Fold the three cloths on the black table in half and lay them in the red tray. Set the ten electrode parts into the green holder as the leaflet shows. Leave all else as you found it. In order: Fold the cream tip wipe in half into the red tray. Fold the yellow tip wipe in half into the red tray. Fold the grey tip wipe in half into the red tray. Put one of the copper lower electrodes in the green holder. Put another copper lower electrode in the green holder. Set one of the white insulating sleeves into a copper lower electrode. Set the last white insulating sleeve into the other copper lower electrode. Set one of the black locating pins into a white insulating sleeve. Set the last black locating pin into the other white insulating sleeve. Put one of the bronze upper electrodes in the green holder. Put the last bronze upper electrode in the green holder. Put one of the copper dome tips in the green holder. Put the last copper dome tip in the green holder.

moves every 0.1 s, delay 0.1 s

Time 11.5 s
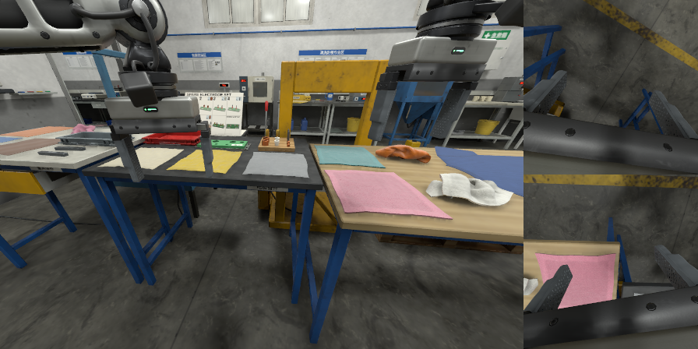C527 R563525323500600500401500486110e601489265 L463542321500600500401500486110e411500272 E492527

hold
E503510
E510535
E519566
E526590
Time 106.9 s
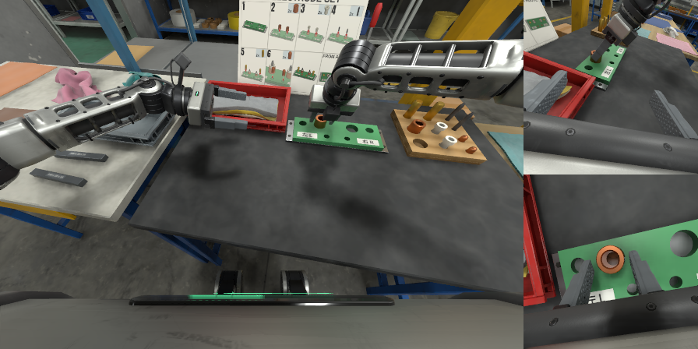C555 R548591360507589544599501484047e601529293 L492573347598521507507500400110e397553285 E500555

R500486500
hold
hold
hold
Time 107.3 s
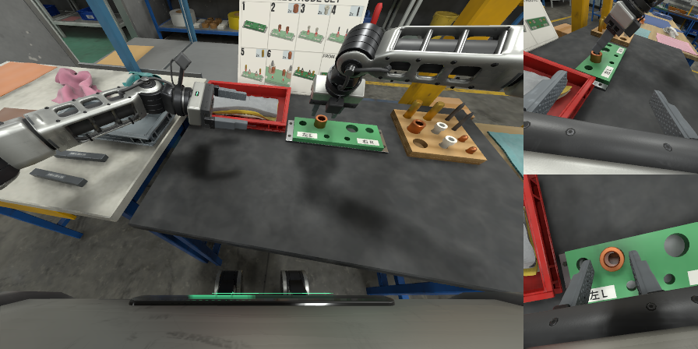C555 R548586360507589544599500484047e601527293 L492573347598521507507500400110e397553285 E500555

R521498499
R542497497
R550497496
R547497496e525497474
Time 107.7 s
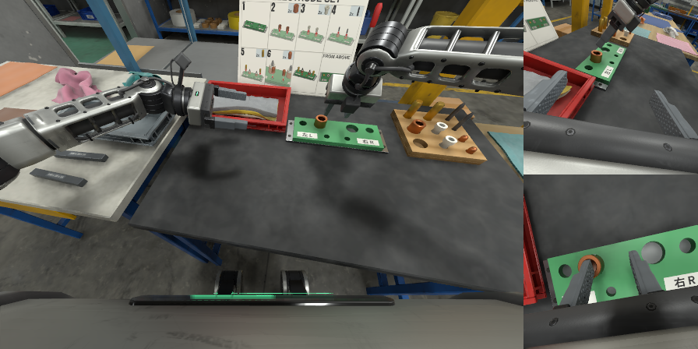C555 R559585359507589544599500483047e607527288 L492573347598521507507500400110e397553285 E500555

R545497497e521498476
R543498497
R542499497
R541499498
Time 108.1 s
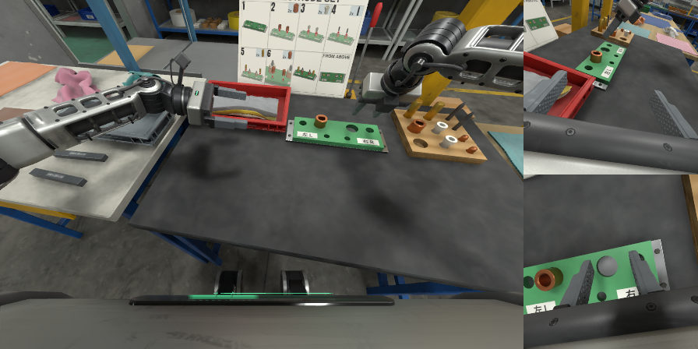C555 R581584357507589544599501484047e619527275 L492573347598521507507500400110e397553285 E500555

R538499498
R536500497500500499500
R535500497
R534500498
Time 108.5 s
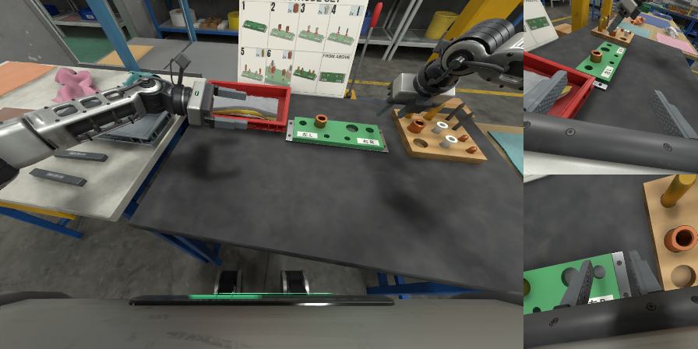C555 R595584356507589544599500484047e623529268 L492573347598521507507500400110e397553285 E500555

R533500498
R531500498
R528502498
R527504498
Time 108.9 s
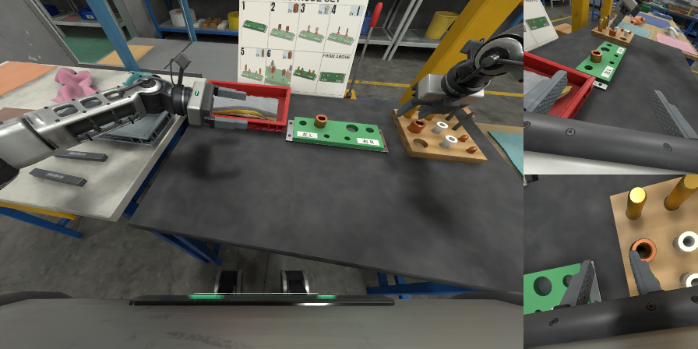C555 R609583356507589544599500484047e626530263 L492573347598521507507500400110e397553285 E500555

R525507498
R522507498
R512505499
R504502500
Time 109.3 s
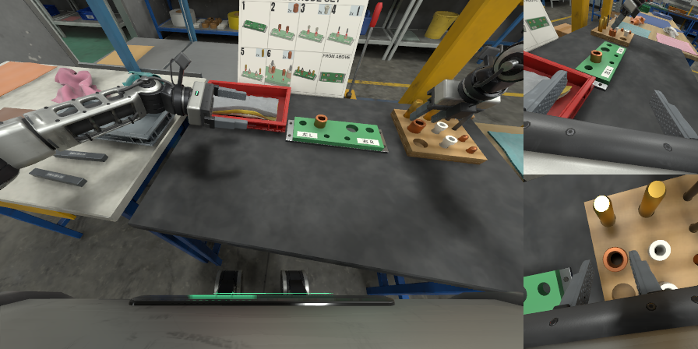C555 R619586355507589544599500484047e627531259 L492573347598521507507500400110e397553285 E500555

hold
R500500500
R500501500
R500507500
R500514500
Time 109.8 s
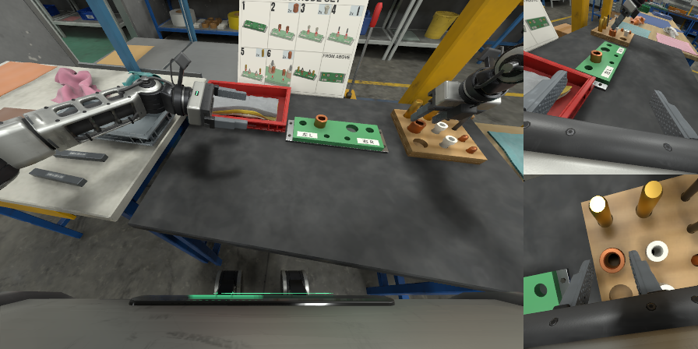C555 R620587355507589545599500484047e627531259 L492573347598521507507500400110e397553285 E500555

R500515500
R500512499
R500507499
R500505500e500497501 Le500501500
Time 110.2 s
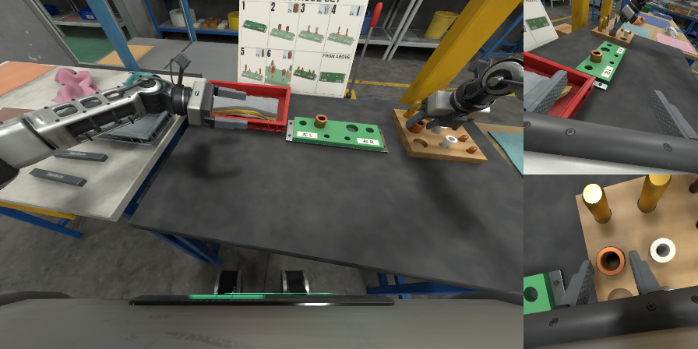C555 R620593355507589544599500484047e627532260 L492573347598521507507500400110e397553285 E500555

hold
hold
hold
R500500500500500500492
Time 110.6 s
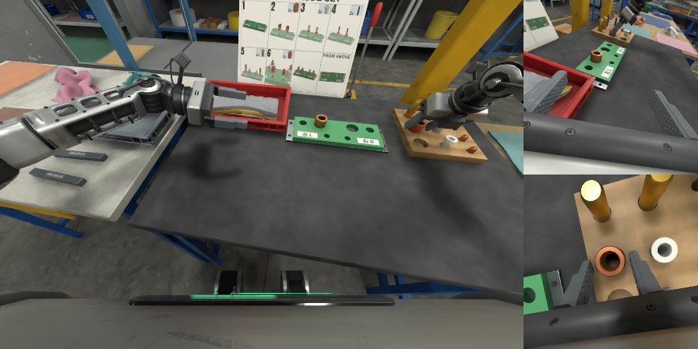C555 R620593355507589545599500484047e627532260 L492573347598521507507500400110e397553285 E500555

hold
R500500500500500500488
hold
hold
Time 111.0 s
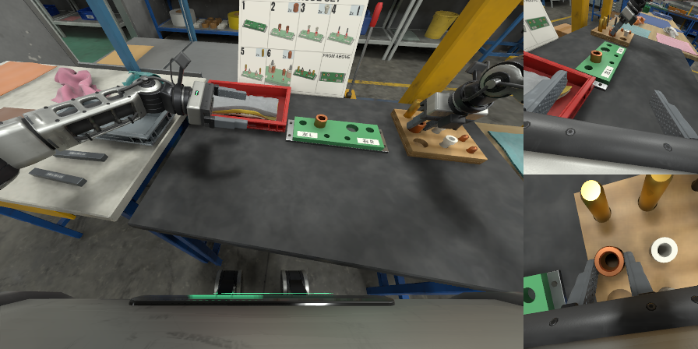C555 R620593355507589545599500484035e627532260 L492573347598521507507500400110e397553285 E500555

hold
R500496500
R500491501
R500487502
R498486502
R489484502
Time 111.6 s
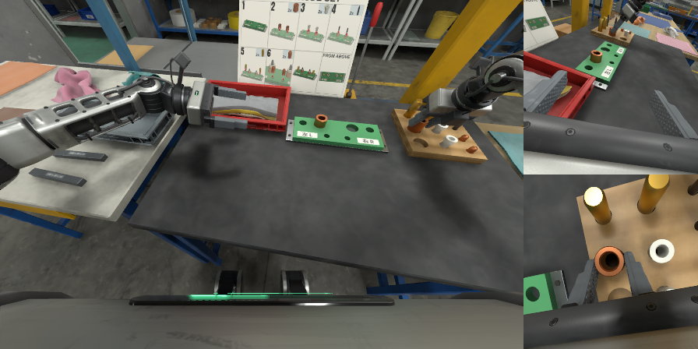C555 R620590355507589544599500484035e627531260 L492573347598521507507500400110e397553284 E500555

R477484501
R467489501
R461496501
R455499501
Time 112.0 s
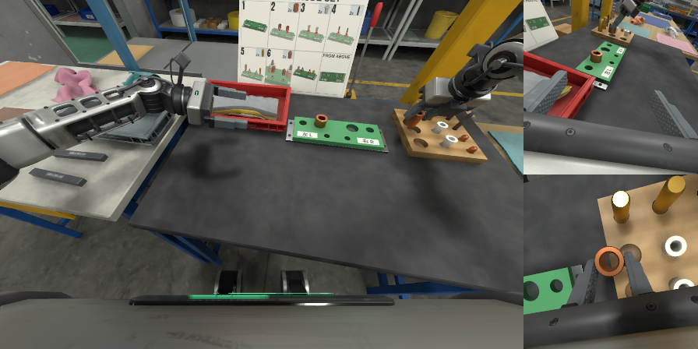C555 R611585356507589544599500484035e626530262 L492573347598521507507500400110e397553285 E500555

R451500501
R451499501e489493520
R453499501
R460499501
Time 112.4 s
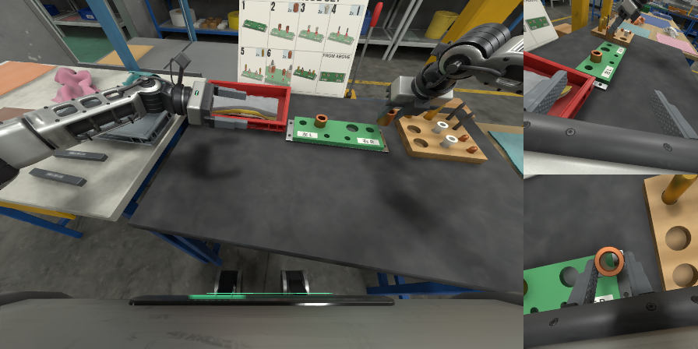C555 R590585356508589544599500484035e622528269 L492573347598521507507500400110e397553284 E500555

R468501500
R477502500
R483504500
R488506500
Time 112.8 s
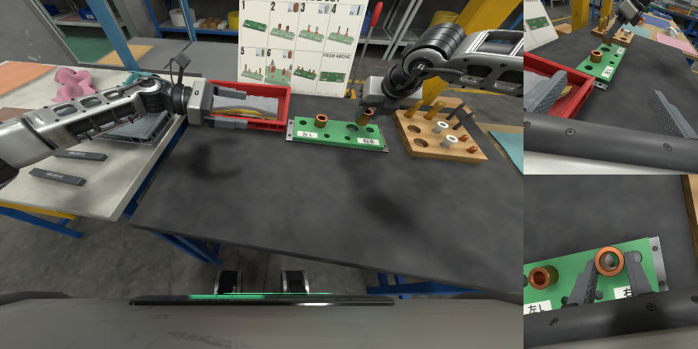C555 R575585356508589544599500483035e617527278 L492572347598521507507500400110e397553285 E500555

R492506500
R496503500
hold
hold
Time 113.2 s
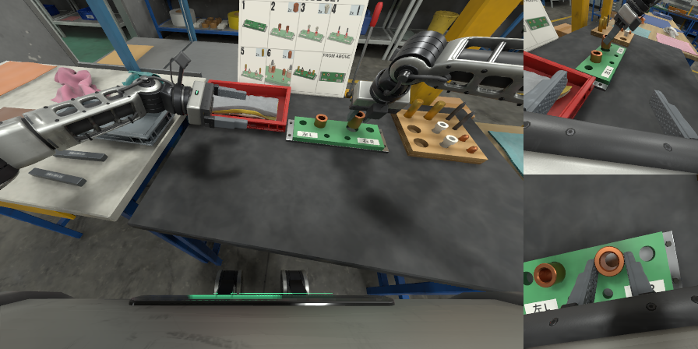C555 R572588356508589544599500484035e616528279 L492572347598521507507500400110e397553284 E500555

R501502499
R501504498
R501505499
R500504500
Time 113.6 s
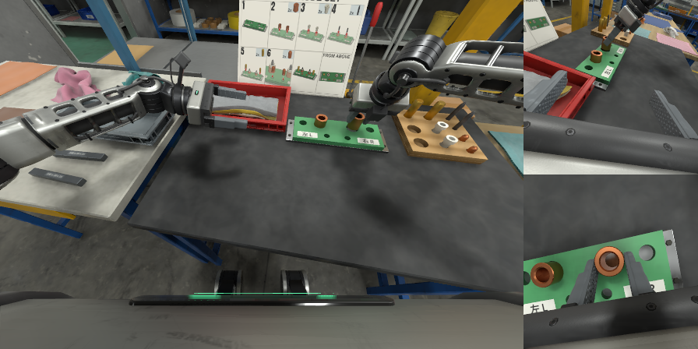C555 R572589356507589544599500484035e616528279 L492572347598521507507500400110e397553284 E500555

R500503500
R500502500
R500502500
R500502499
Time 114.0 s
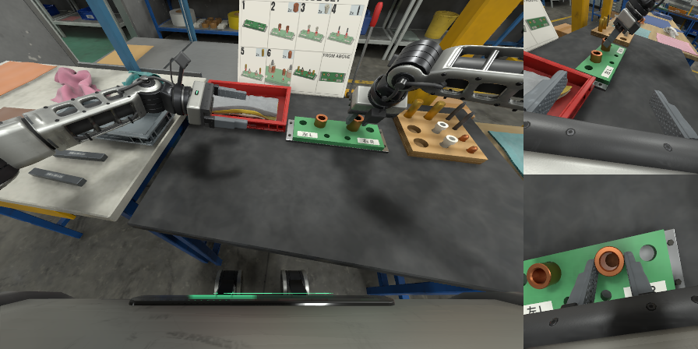C555 R572590356507589544599500484035e616529279 L492572347598521507507500400110e397553284 E500555

hold
hold
R500499500
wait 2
R500502500
R500504500
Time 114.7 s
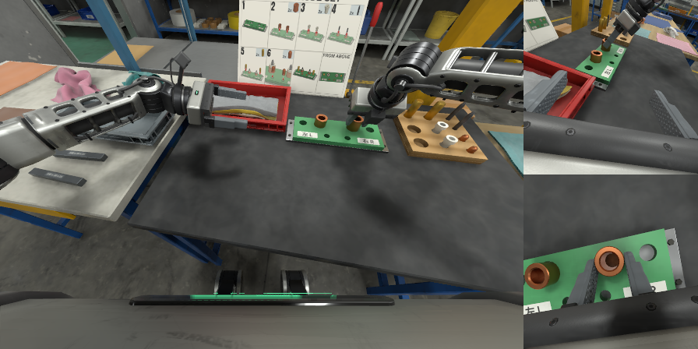C555 R573591356507589544599500484035e616529279 L492572347598521507507500400110e397553284 E500555

R500504500
R500503500
R500503500
R500502500
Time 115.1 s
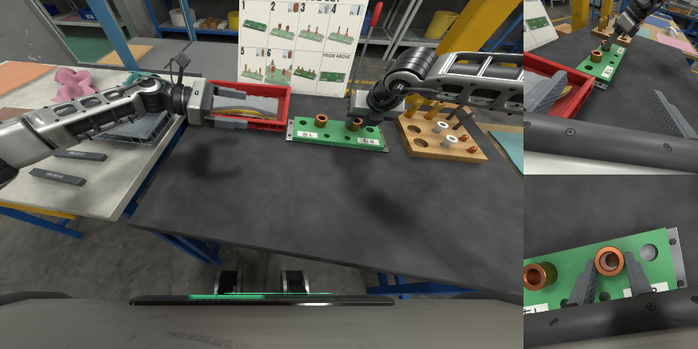C555 R573593356507589544599500484035e616530279 L492572347598521507507500400110e397553284 E500555

hold
hold
R500502500500500500512
hold
hold
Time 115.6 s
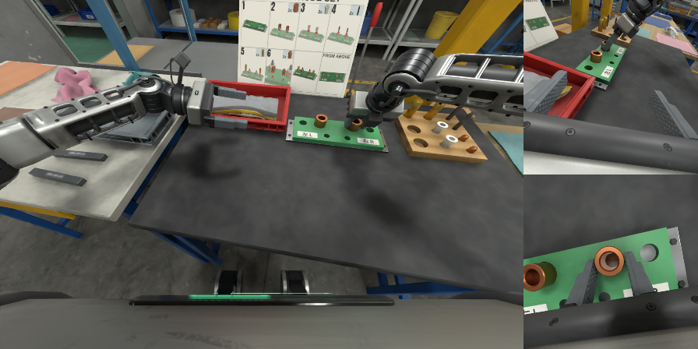C555 R573594356508589544599500484047e616530279 L492572347598521507507500400110e397553285 E500555

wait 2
R500499499
R500496500
R500492500
R500487500
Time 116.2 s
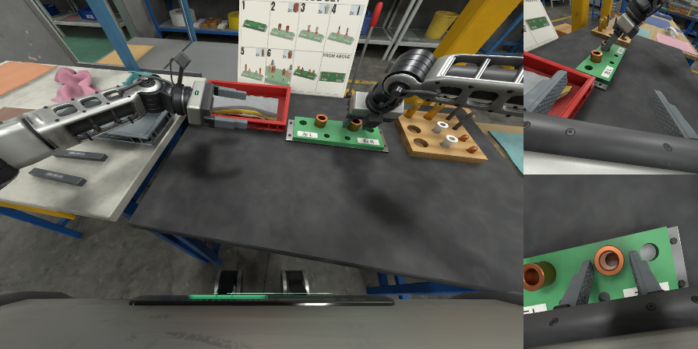C555 R573593356508589544599500484047e616530279 L492572347598521507507500400110e397553285 E500555

R500481501
R500482501
R500491500
hold
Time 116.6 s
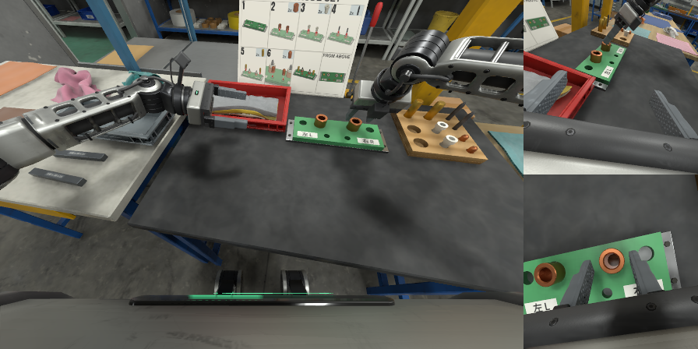C555 R573586356507589545599500484047e617528278 L492572347598521507507500400110e397553285 E500555

hold
R521498494e510497486
R542496487
R550496484
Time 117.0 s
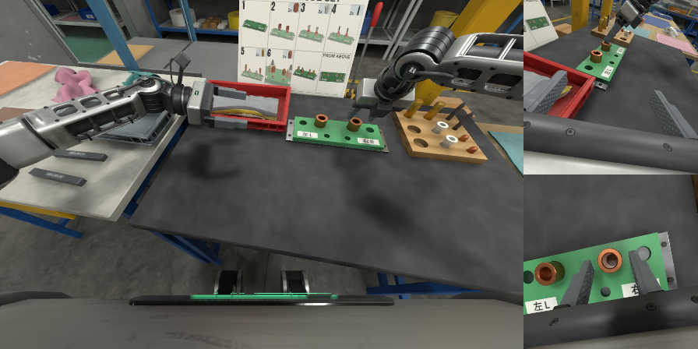C555 R576586355508589544599500484047e618528276 L492573346598521507507500400110e397553284 E500555

R547497485500500500497
R543497487
R542497487
R539498488
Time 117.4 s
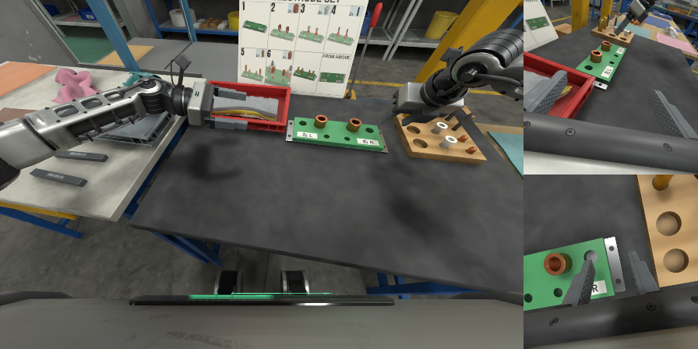C555 R596584349507589545599500484044e627529261 L492573347598521507507500400110e397553285 E500555

R537499489
R535500489
R533500489500500500497
R530500490
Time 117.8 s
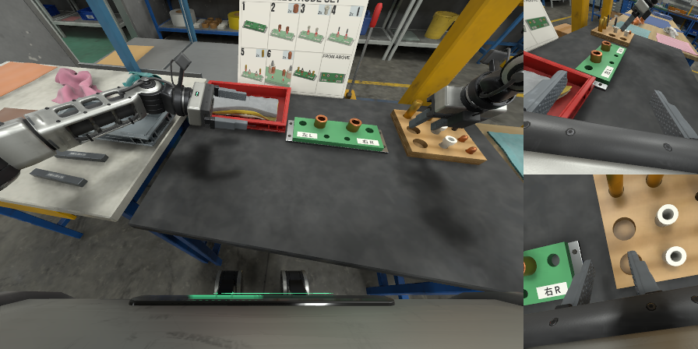C555 R613584343507589545599500484044e630531250 L492573347598521507507500400110e397553285 E500555

R528500492
R526501492
R523504492
R521506493
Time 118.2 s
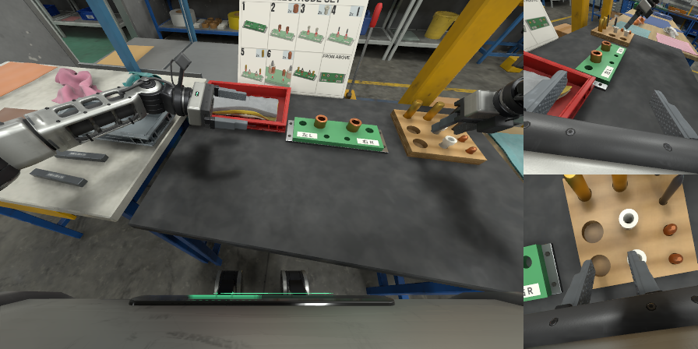C555 R625584340507589545599500484041e631532244 L492573347598521507507500400110e397553285 E500555

R518506495
R510504497
hold
hold
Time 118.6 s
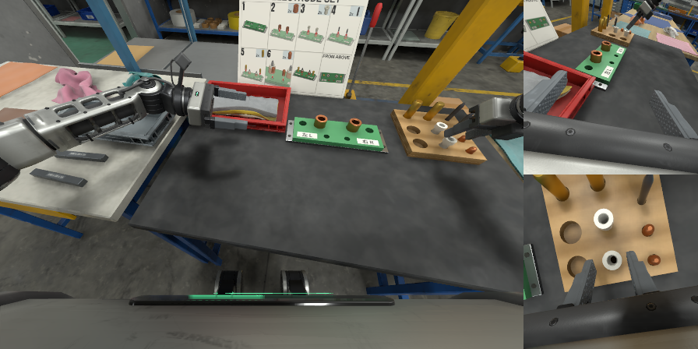C555 R633586337507589545599500484041e632533241 L492573347598521507507500400110e397553285 E500555

R500500500
R500501500
R500505499
R499509498
R499510498501501499500
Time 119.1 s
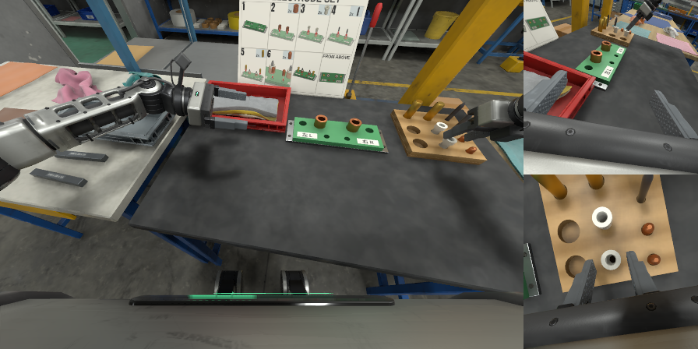C555 R633588337507589545599500484041e632533241 L492573347598521507507500400110e397553285 E500555

R500508499
R500506500501500500500
R500504500
hold
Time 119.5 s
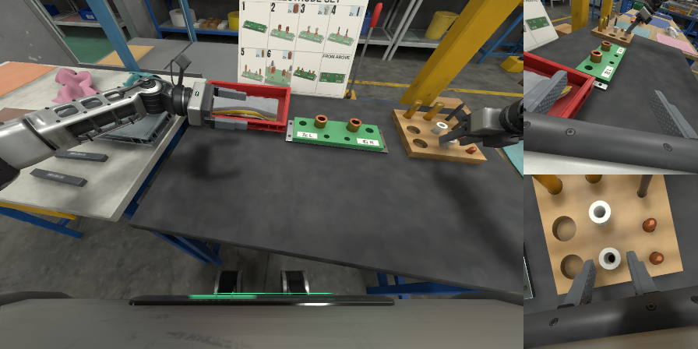C555 R632591337508589546599500483041e632533240 L492573347598521507507500400110e397553285 E500555

hold
hold
R500500500500500500490
hold
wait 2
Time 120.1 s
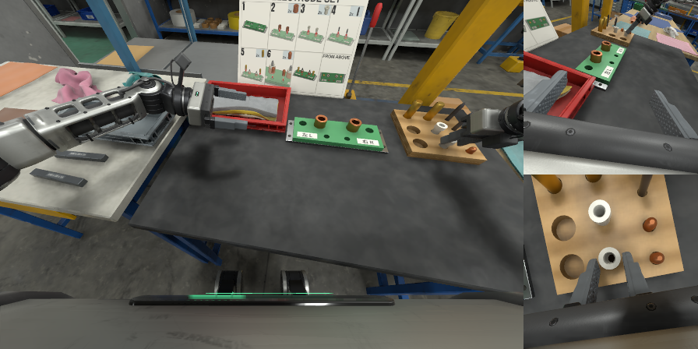C555 R632591336508589546599500483031e632533240 L492573347598521507507500400110e397553285 E500555

R500500500500500500488
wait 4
R500500500500500500490
hold
hold
R500496500
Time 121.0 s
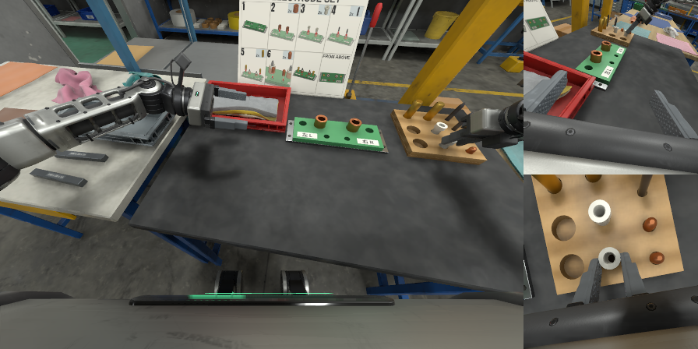C555 R632591336508589546599500483026e632533240 L492573347598521507507500400110e397553285 E500555

R500492500
R500489500
R499488500
R493483502
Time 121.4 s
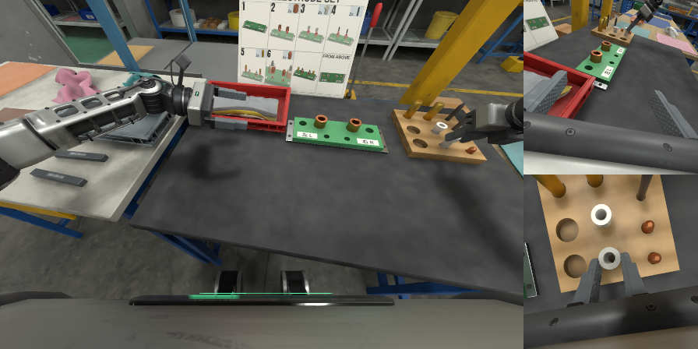C555 R632588336508589546599500483026e632533240 L492573347598521507507500400110e397553285 E500555

R486479504
R478479506
R472483508
R468490509
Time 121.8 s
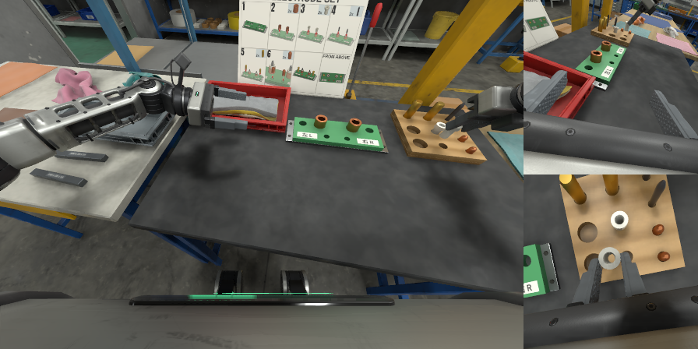C555 R625579338508589546599500483026e632532241 L492573347598521507507500400110e397553285 E500555

R465497510
R461500510
R457500511e494493524 Le500500501
R454500512e492491528
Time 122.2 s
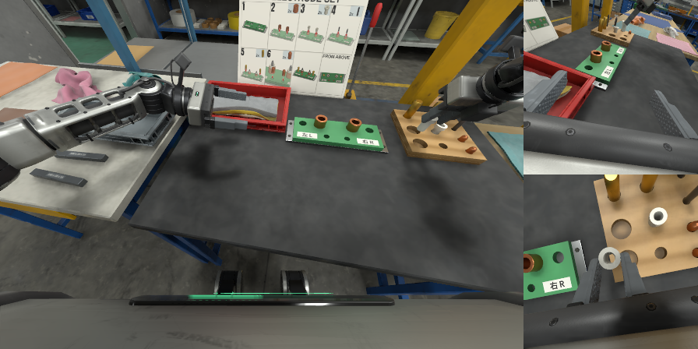C555 R609578343508589546599500483026e630531249 L492573347598521507507500400110e397553285 E500555

R452499514e490493531
R449501513e487493534
R449501514e483493537
R450500514e480493537
